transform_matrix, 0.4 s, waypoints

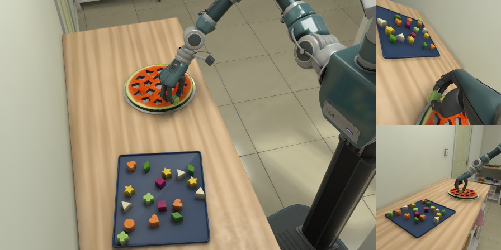R 376 -464 95, 0 1 -100, 97 25 0, 19, tips 15 30 124, 24 64 125, 6 65 125, -10 42 56, -22 42 51. Base. Camera 803 465 1067, -31 -60 -74, -89 46 0
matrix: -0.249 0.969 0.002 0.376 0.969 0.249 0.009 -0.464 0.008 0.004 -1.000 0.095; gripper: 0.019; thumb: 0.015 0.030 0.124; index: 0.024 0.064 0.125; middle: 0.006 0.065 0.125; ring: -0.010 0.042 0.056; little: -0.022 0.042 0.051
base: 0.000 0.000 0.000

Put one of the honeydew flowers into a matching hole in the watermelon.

matrix: -0.129 0.992 0.006 0.343 0.992 0.129 0.004 -0.616 0.003 0.007 -1.000 0.095; gripper: 0.005; thumb: 0.016 0.042 0.121; index: 0.023 0.058 0.124; middle: 0.006 0.059 0.123
